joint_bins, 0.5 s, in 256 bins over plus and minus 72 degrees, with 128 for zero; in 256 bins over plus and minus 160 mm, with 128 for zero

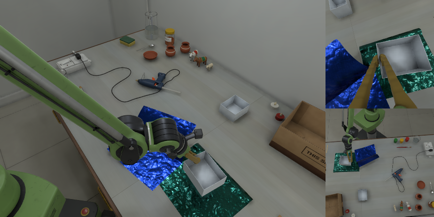R joints 73 26 148 12 61 -23, 287 -646 85, 30 -41 -86, -80 -60 0, 1. Torso joints 172. Camera -173 -584 800, 70 9 -71, 13 -99 0

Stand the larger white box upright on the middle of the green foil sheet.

129 131 132 129 128 127 0 128
